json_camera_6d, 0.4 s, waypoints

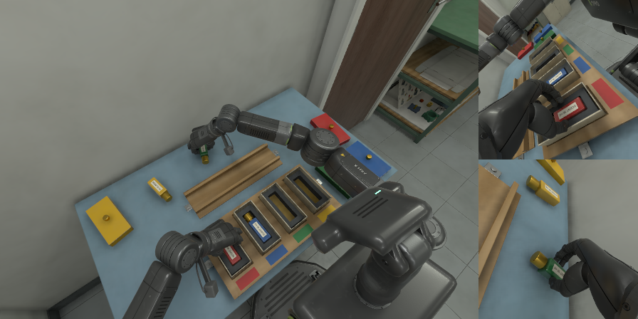R -143 -41 927, -5 30 95, -98 19 -11, 27, tips 15 27 124, 24 69 125, 6 69 125, -10 42 56, -22 42 51. L -36 258 692, 2 53 85, -81 50 -30, 35, tips 15 -22 125, 24 -72 125, 6 -72 125, -10 -40 65, -22 -40 58. Base. Camera 1586, -1 -54 -84
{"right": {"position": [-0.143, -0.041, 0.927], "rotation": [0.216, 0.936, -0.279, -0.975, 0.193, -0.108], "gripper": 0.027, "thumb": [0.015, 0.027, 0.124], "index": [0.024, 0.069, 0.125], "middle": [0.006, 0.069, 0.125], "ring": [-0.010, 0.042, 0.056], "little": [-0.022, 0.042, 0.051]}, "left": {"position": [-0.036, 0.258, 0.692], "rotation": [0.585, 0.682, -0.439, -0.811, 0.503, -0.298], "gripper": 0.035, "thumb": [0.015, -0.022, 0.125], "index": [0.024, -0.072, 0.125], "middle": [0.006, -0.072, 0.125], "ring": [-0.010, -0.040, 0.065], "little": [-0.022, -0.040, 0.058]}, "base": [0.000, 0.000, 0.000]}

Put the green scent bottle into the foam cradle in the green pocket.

{"right": {"position": [-0.143, -0.044, 0.925], "rotation": [0.216, 0.936, -0.279, -0.975, 0.193, -0.108], "gripper": 0.013, "thumb": [0.015, 0.042, 0.120], "index": [0.023, 0.061, 0.123], "middle": [0.006, 0.061, 0.123], "ring": [-0.010, 0.043, 0.056], "little": [-0.021, 0.041, 0.051]}, "left": {"position": [-0.036, 0.259, 0.692], "rotation": [0.584, 0.682, -0.439, -0.811, 0.504, -0.297], "gripper": 0.039, "thumb": [0.015, -0.018, 0.125], "index": [0.024, -0.072, 0.125], "middle": [0.006, -0.072, 0.125], "ring": [-0.010, -0.040, 0.066], "little": [-0.021, -0.040, 0.057]}, "base": [0.000, 0.000, 0.000]}
